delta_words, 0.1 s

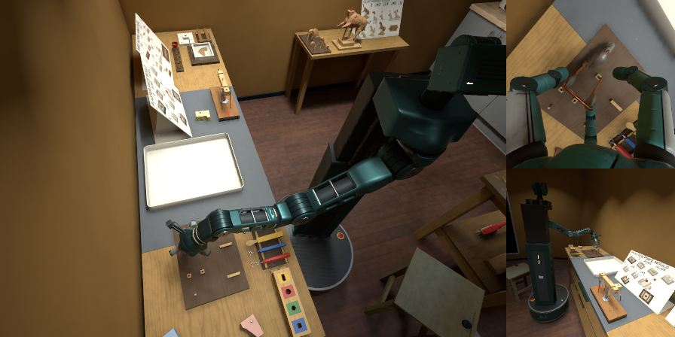R -171 922 309, -27 94 20, 82 12 56, 78, tips 0 -47 152, 41 24 152, -41 23 152. Base. Camera 1863, 5 82 57, 100 -6 0

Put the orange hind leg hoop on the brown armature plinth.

R right 0 close 11t500509500i496498500m504498500 B500500500
